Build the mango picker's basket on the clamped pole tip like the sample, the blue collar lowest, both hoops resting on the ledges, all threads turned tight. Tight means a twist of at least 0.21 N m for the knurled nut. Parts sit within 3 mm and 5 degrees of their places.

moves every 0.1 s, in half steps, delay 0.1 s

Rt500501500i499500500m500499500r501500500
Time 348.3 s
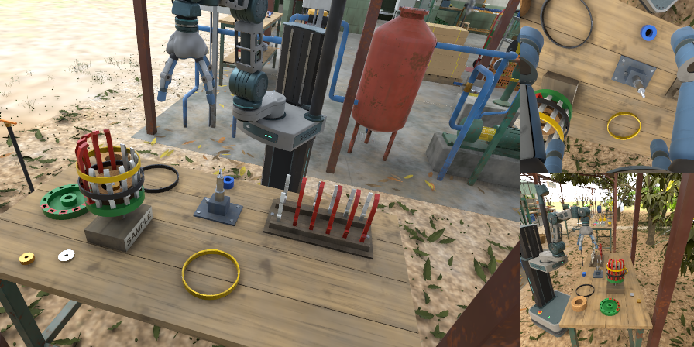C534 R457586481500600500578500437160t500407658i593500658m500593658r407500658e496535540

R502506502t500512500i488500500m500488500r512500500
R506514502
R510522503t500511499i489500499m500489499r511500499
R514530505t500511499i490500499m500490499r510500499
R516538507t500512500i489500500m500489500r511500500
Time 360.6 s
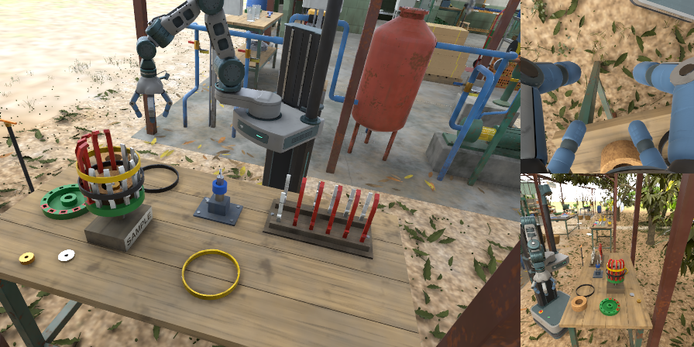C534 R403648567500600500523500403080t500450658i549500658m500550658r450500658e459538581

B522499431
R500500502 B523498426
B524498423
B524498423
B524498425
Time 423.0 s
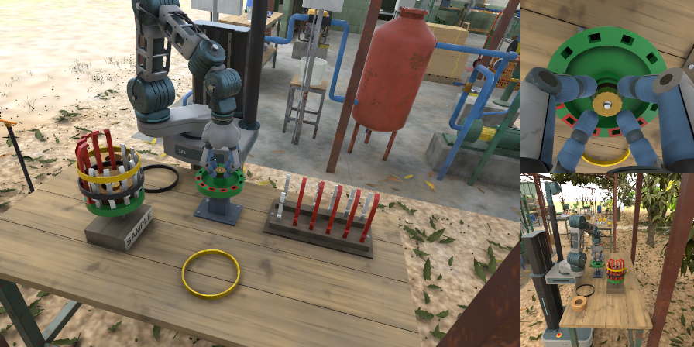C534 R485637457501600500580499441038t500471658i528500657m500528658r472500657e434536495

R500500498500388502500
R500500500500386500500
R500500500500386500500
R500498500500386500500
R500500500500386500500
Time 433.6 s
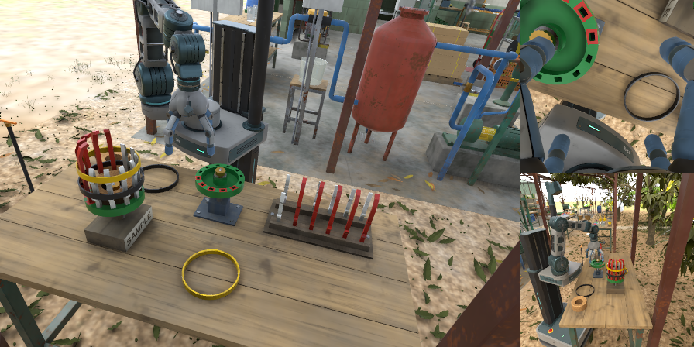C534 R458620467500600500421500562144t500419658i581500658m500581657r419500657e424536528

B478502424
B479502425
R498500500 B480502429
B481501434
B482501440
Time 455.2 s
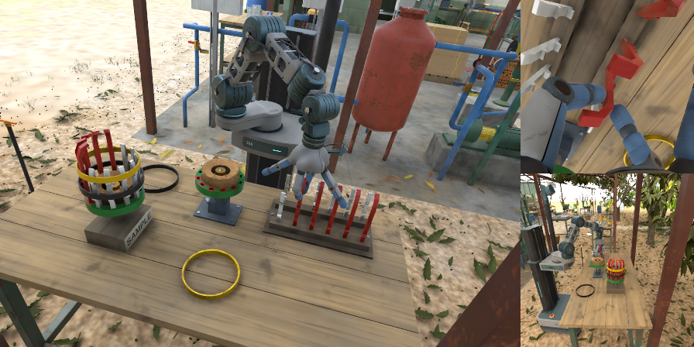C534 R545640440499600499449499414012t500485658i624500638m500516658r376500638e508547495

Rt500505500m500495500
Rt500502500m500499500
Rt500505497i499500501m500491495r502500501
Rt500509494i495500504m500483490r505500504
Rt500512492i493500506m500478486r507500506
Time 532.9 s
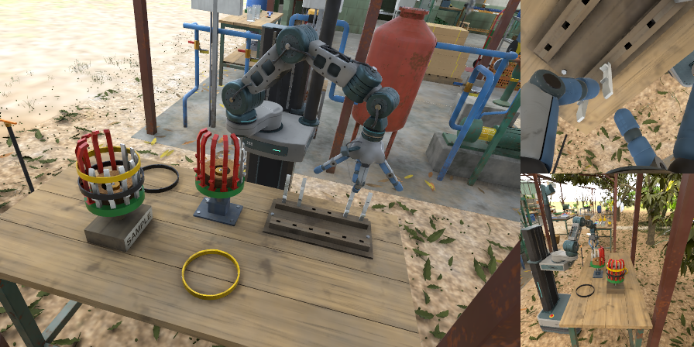C534 R589638454500600500524500597030t500475657i624500638m500525657r376500638e532550493

R498532500t500505500m500496500
R498538500t500505500m500496500
R500534500t500505500m500496500
R500520500t500505500m500496500
Rt500505500m500496500
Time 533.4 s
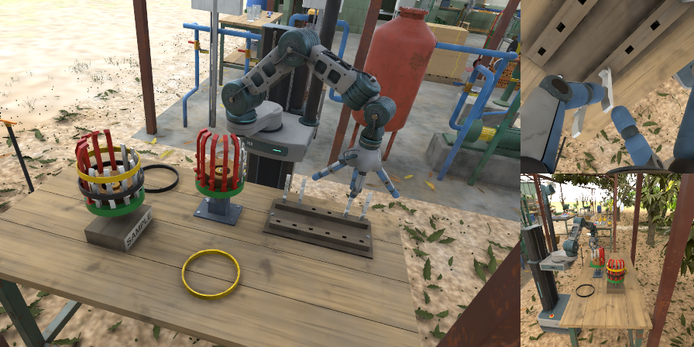C534 R589645454500600500524500597016t500483657i624500638m500519657r376500638e534552492

Rt500505500m500496500
Rt500505500m500496500
Rt500505500m500496500
Rt500501499m500499499
Rt500505496i499500501m500491495r501500501
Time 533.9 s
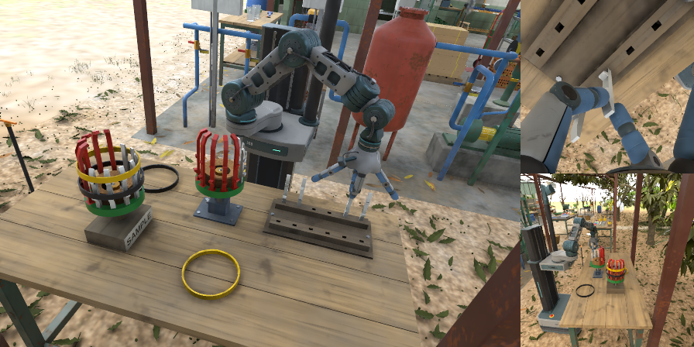C534 R589646454500600500524500597005t500490658i624500638m500514658r376500638e534553491

Rt500510493i495500504m500483490r504500504
Rt500513492i493500506m500480488r507500506
Rt500512493i493500506r507500506
Ri493500505r507500505
Ri493500505r507500505
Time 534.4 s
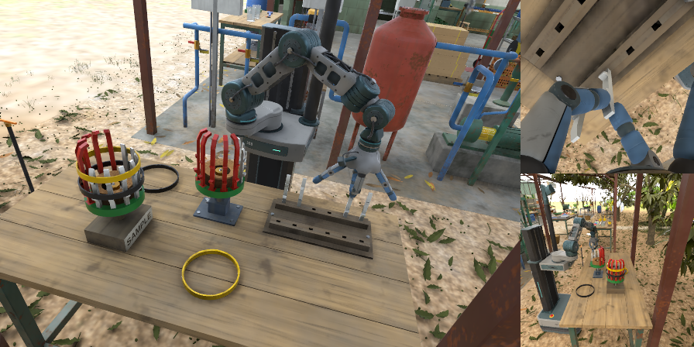C534 R589646454500600500524500597002t500491656i618500644m500513656r382500644e534553491

R500496500i493500505r507500505
R500476500i493500505r507500505
R498452500500502500500i493500505r507500505
R486424503500510500500
R470406504500520500500i498500501r501500501
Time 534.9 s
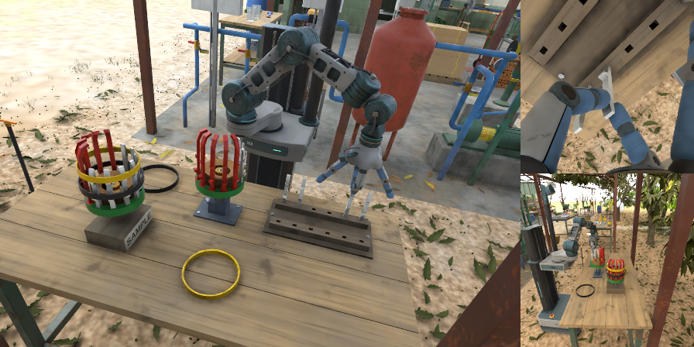C534 R589641454500600500524500597002t500491656i607500651m500513656r393500651e533551492

R442404509500538500500i502500499r497500498
R421412513500554500500
R405420516500562500500i500500499
R399428516502566502500i501500499
R395432518502566502500i499500500
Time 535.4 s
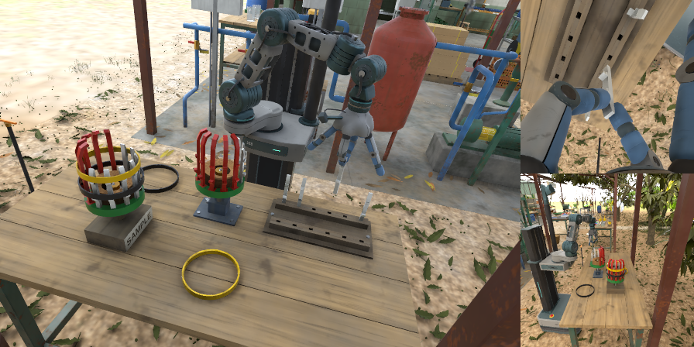C534 R572617456501600499559500581002t500491656i607500652m500513656r392500651e516541502

R395434518502566502500i495500502
R393436520502564500500
R393438518502564502500i494500503
R393436518502562502500t500511494i495500503
R395436518502560502500
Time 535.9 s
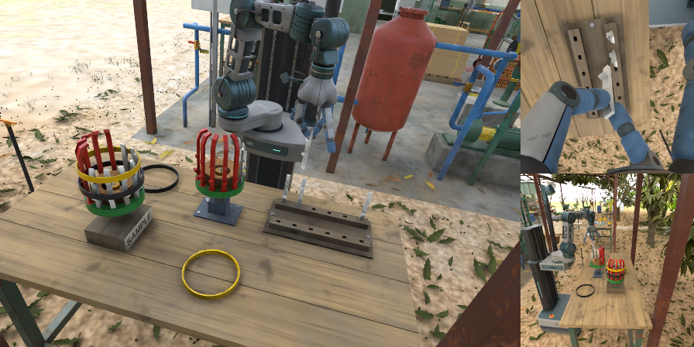C534 R544599461501600499594500533002t500491656i601500654m500513656r391500651e496536516

R393438520502560500500
R391440520502562500500
R391444522502564502500
R389448523502570502500
R387460525500580502500
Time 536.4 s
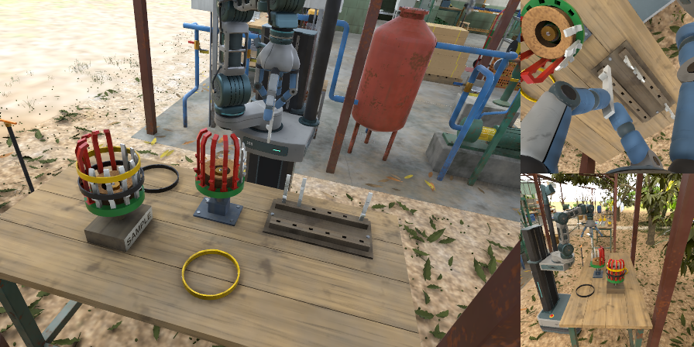C534 R515583466501600500597499476002t500491656i598500656m500513656r391500651e485535530

R391478526500588502500
R405508528500594502500
R425538524502596502500
R451570517502596500500e488502537
R475596510500594500500e488500529
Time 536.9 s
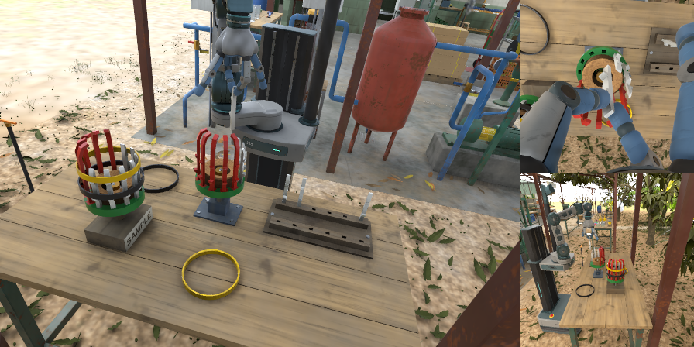C534 R489581473500600500549500413002t500491656i598500656m500513656r391500651e481535542

R496606504500584502500
R512604495500570500500
R518584491500550500500
R514558493498532500500
R508528496498516500500
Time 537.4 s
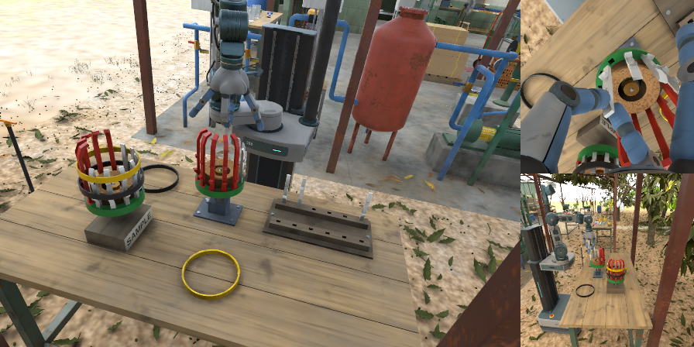C534 R488607473500600501481501402002t500491656i598500656m500513656r391500651e479535544

R504508498
hold
hold
R500502500500502498500
R500506498500504498500
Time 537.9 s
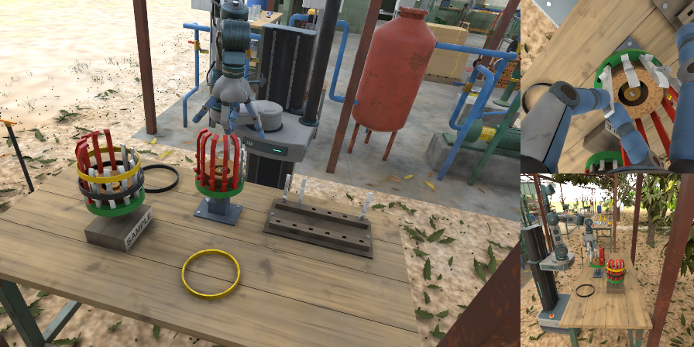C534 R489610473500600500474500404002t500491656i598500656m500513656r391500651e480535543

R500510498500504500500
R502510498500504500500
R502510498500504500500
R500510500
R500510500
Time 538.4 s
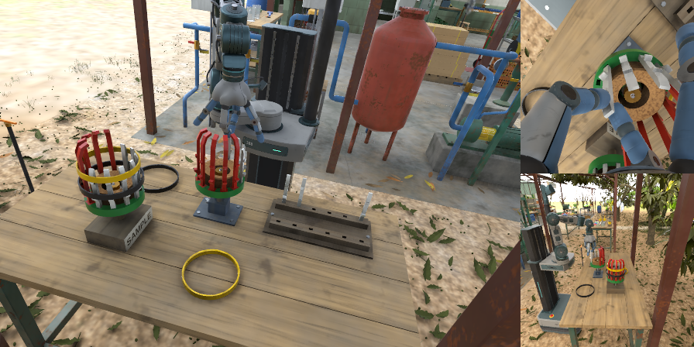C534 R489613472500600500470500405002t500491656i598500656m500513656r391500651e480535543

R500510500
R500510502m500480488
R500512502
R500512500
R500510500
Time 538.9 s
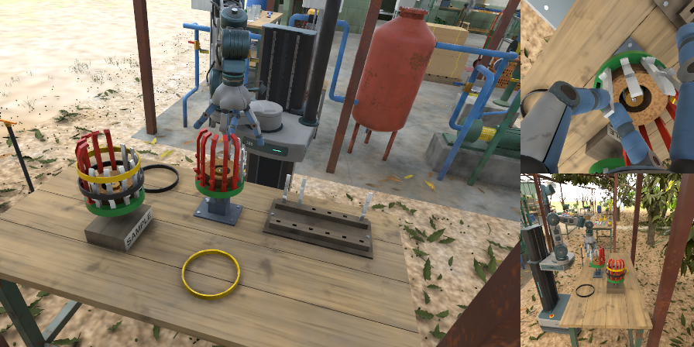C534 R489616473500600500470500405002t500491656i598500656m500512656r391500651e480535542

R500508502
hold
R500500500
hold
hold
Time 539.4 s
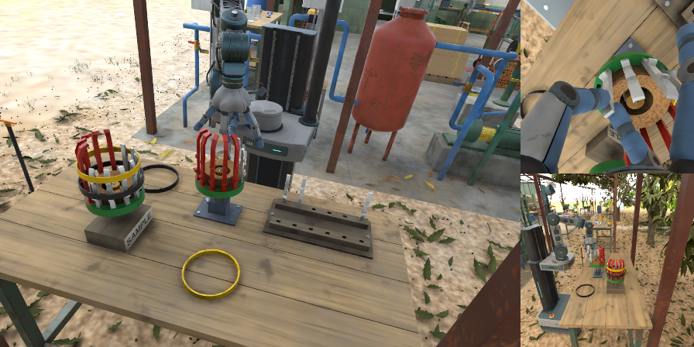C534 R489617473500600500470500405002t500491656i598500656m500512656r391500651e480535542

R500500500500498500500t500507496m500487492
R500498500t500502499m500497498
R500498500500496500500t500498500m500502500
Rt500496500m500503500
R500498500500496500500t500491500i503500498m500506500r498500499
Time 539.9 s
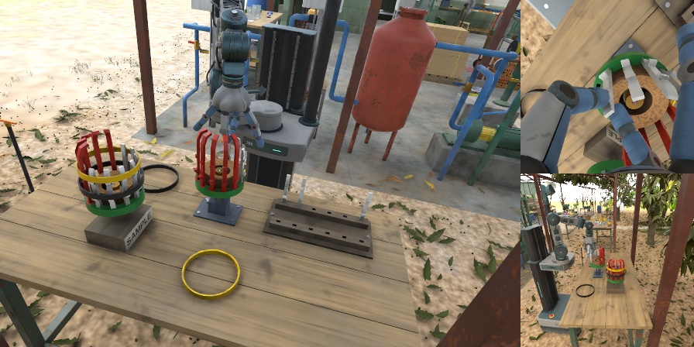C534 R489617473500600500472500404006t500489657i598500656m500515657r391500651e480535542

R500494500t500487500i514500492m500511500r493500495
R500476500t500490501i517500490m500508501r490500492
R504454498500496500500i517500489r490500492
R518438493500484500500i512500491r491500492
R535430488500466500500t500499500i508500493
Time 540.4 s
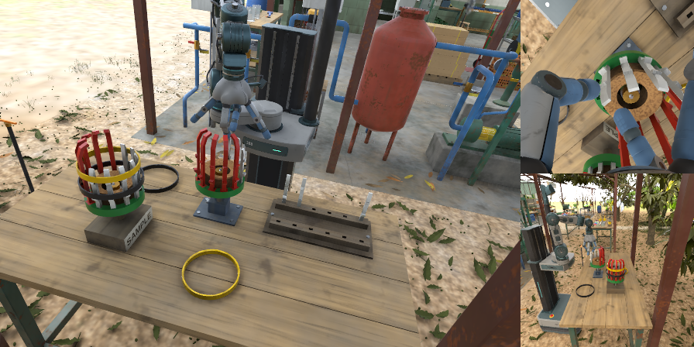C534 R490610472500600500476500403029t500476657i616500645m500524657r381500643e480535543

R567434480500438500500i506500494
R593446473500416500500i504500496r498500498
R606466470500406502500
R613482473500402502500
R617502477502402500500
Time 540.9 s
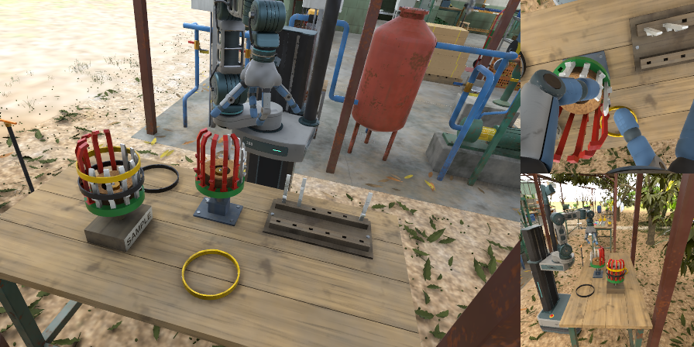C534 R511596467500600499542500409030t500476657i623500639m500524657r376500639e482535535

R617520481502404500500
R615536483500410500500
R613546487498414498500
R609554488500416498500
R605560488500418498500
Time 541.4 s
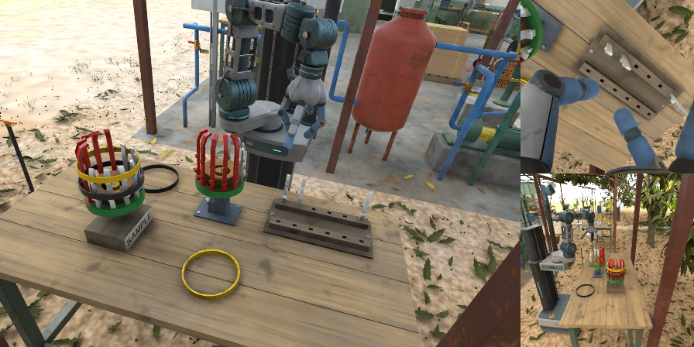C534 R542604462499600500596501472030t500476657i623500638m500524657r376500638e494535518

R605564484500420498500
R605562482498420498500
R605562480498420498500
R603560478500418498500e581532447
R603560474500418498500
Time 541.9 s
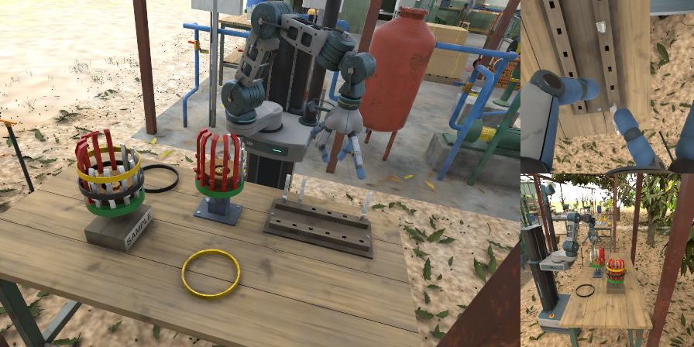C534 R571620458499600501589500546030t500476657i623500638m500524657r376500638e514539503

R603560472498418498500
R601556474498422498500
R593552477498428498500
R569540482498444498500
R547528485498462498500
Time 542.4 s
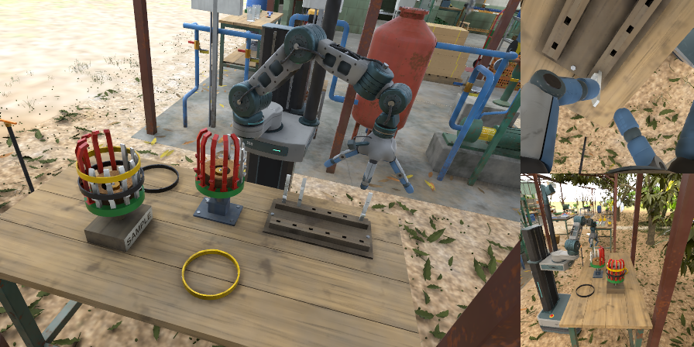C534 R597635452499600501536500593030t500476657i623500638m500524657r376500638e537549491

R523514491498480498500
hold
R500500500
hold
R500502500t500505500m500495500
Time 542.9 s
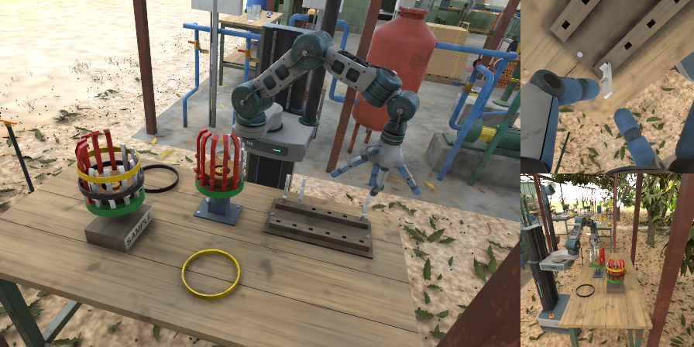C534 R602638451500600500524500597030t500476657i623500638m500524657r376500638e543552488

R498516500500502500500
R498532500t500505500m500495500
R500538498t500505500m500495500
R498534500t500505500m500495500
R498520500t500505500m500495500
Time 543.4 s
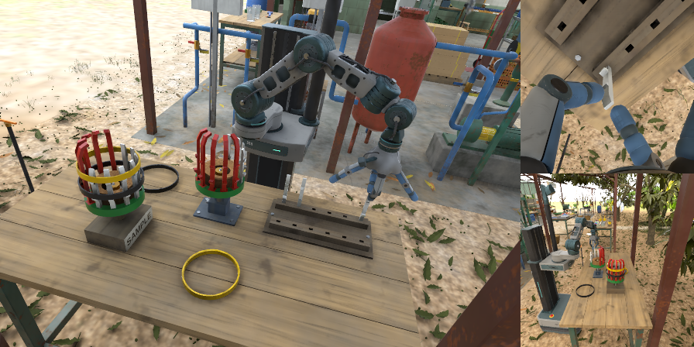C534 R602645451500600500524500597016t500483657i623500638m500518657r376500638e545554488

R500506500t500505500m500495500
Rt500505500m500495500
R500500500t500505500m500495500
Rt500502499m500496498
Rt500507496i498500502m500488493r502500502
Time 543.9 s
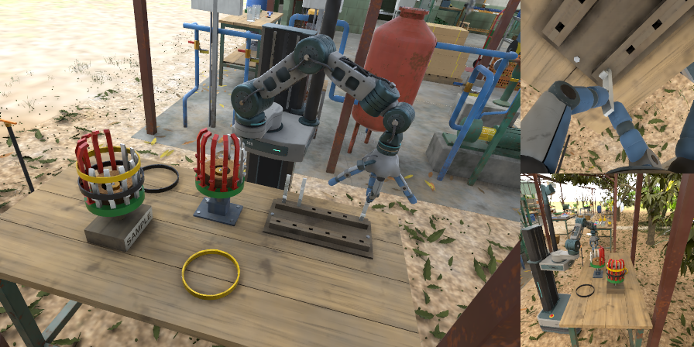C534 R602646451500600500524500597005t500489658i623500638m500513658r376500638e545555487

Rt500511492i496500504m500481488r505500505
Rt500513492i493500505m500480487r507500506
Rt500513492i493500505m500480487r507500506
Rt500513493i493500505m500480488r507500505
R500496500i493500505r507500505
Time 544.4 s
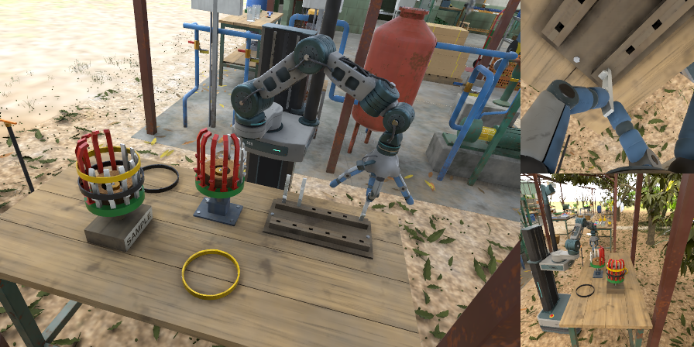C534 R602646451500600500524500597002t500490657i616500644m500511657r384500645e545555487

R500476500i493500505r507500505
R498452500500502500500i493500505r507500505
R484428503500508500500i493500504r507500504
R466414506500516500500i493500504r503500502
R438412510500530500500i493500504r502500501
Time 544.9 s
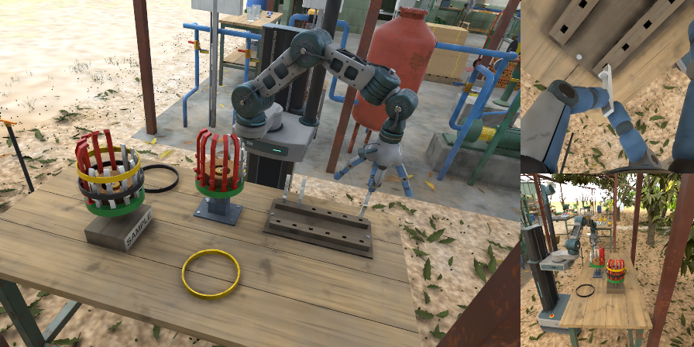C534 R599635451500600500528500596002t500490657i606500651m500511657r394500652e542551489

R417418513502540500500r503500501
R401426514502546502500i495500503r502500501
R395432514502550502500i496500502r503500501
R393438514500552502500r504500502
R390440510500552500500
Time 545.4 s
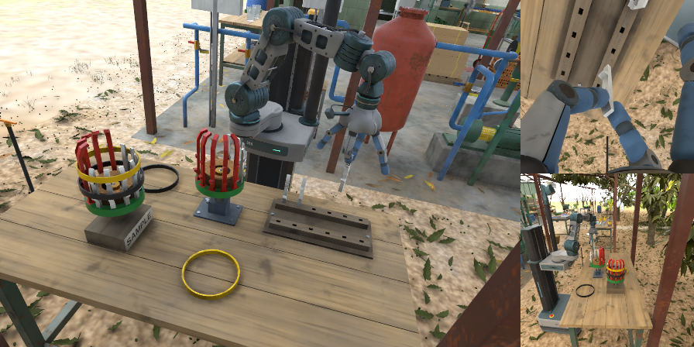C534 R576614454501600499563500577002t500490657i598500655m500511657r398500654e522541498

R390440508502550500500r504500502
R390438506502548502500
R392438504502548502500
R392438504502548502500
R392438502502548502500
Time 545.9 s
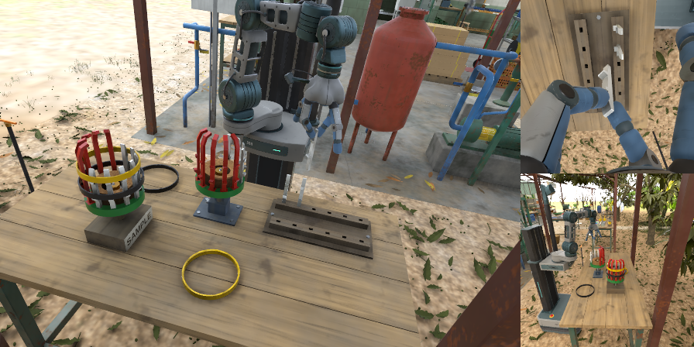C534 R547597456501600499591500541002t500490657i597500656m500511657r402500656e501536511

R392438500502548500500
R392440500502548500500
R388446503500550502500
R384452505500554502500
R382458511500556502500e469502526
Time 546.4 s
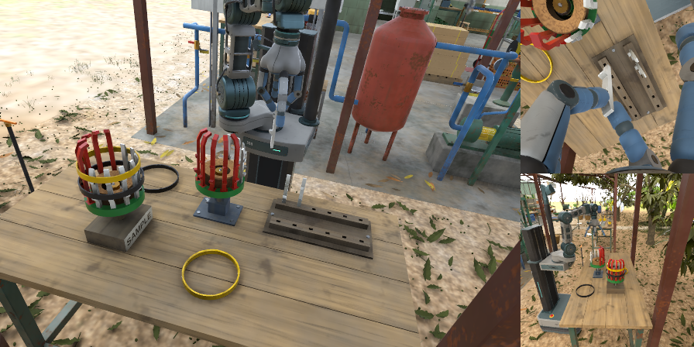C534 R517582456500600499600500497002t500490657i597500656m500511657r402500656e491535520

R383474521502560500500
R381494529502564500500
R390520537500568502500
R402546544500570502500
R423572549500572502500
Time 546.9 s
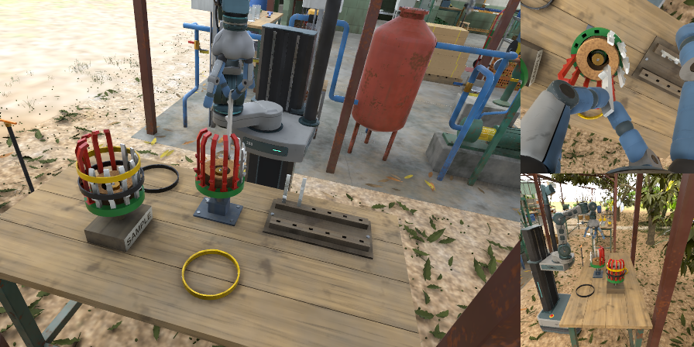C534 R487580463500600500581500441002t500490657i597500656m500511657r402500656e484535531

R447592545500572502500
R480602535500566500500
R503600524500558500500
R515580513500544500500
R518554505500528500500
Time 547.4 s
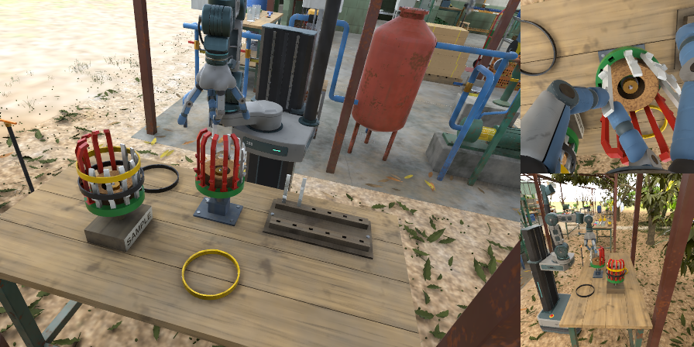C534 R478605473500600500534500406002t500490657i597500656m500511657r402500656e482535544

R512526501
R506508500500504500500
hold
hold
hold
R498504498
